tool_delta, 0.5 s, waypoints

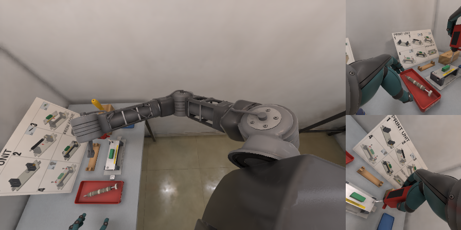R -353 535 208, 3 94 35, -100 0 8, 36, tips 13 19 124, 20 71 126, 4 71 125, -13 69 122. L -307 628 -124, -9 84 54, 96 22 -17, 72, tips 15 -3 124, 21 -90 125, 4 -90 125, -13 -91 121. Camera 1591, 0 88 48, 100 0 0

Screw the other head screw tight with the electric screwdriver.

R504499508500500500485t503527493i500487497m500490497r501495499 L500500500500500500501t500500500i500500500
